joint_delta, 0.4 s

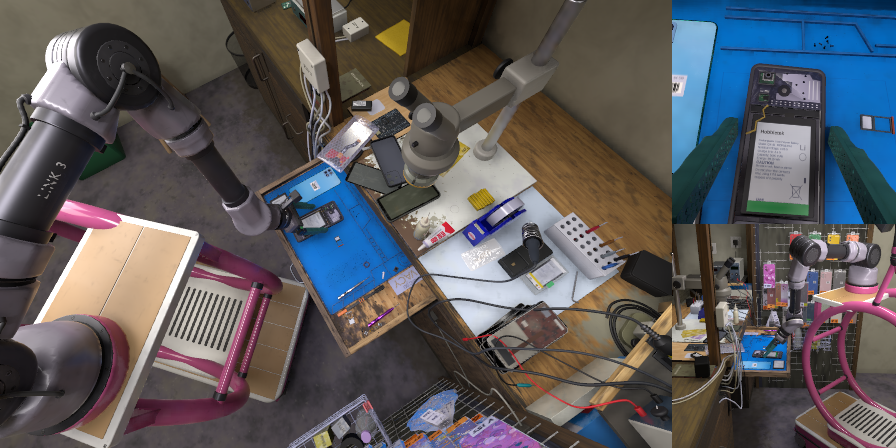R joints -87 77 -17 115 27 -47 -136, 472 384 24, 46 41 -79, 66 -75 0, 80. Camera 697 69 876, -18 33 -93, 97 24 -10

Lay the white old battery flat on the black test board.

R509477499530442462494490
